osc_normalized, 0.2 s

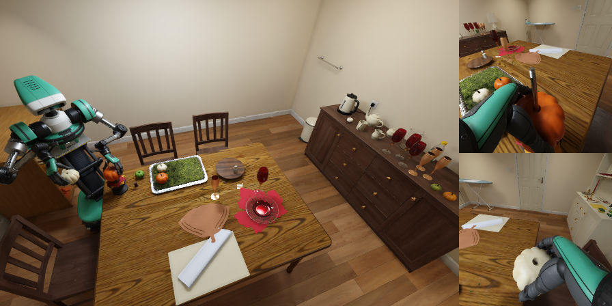R 565 -211 405, 38 38 -84, 71 -70 0, 92, tips 15 -8 124, 21 98 125, 4 99 125, -13 96 122, -27 94 107. L 537 23 210, 23 -47 -85, -92 -40 -3, 96, tips 16 19 119, 21 -108 124, 4 -108 125, -13 -105 122, -27 -100 105. Base. Camera 1799 -390 1414, -38 63 -68, 83 55 5

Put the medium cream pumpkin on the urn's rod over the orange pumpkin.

[0.000, 0.000, 0.000, 0.000, 0.000, 0.000, -0.60, 0.000, 0.000, 0.000, 0.000, 0.000, 0.000, 0.000, 0.000, 0.000, 0.000, 0.000, 0.000, 0.000, 0.000, 0.000, -0.004, -0.002, -0.133, 0.000, 0.000, 0.000, -1.00, -0.006, -0.006, 0.000, 0.000, 0.000, 0.000, 0.000, 0.000, 0.000, 0.000, 0.000, 0.000, 0.000, 0.000, 0.000, 0.000, 0.000, 0.000]
